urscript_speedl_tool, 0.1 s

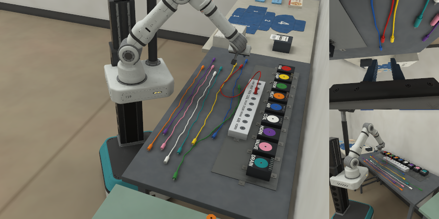R 425 872 1716, 27 66 70, -93 -1 37, 29. Base. Camera 994, 0 59 81, 100 0 0

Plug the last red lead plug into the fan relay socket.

speedl(in_tool([0.088, 0.025, 0.129, 0.37, -0.29, 0.27]), a=5)
rq_move(187)
set_base([0.000, 0.000, 0.00])
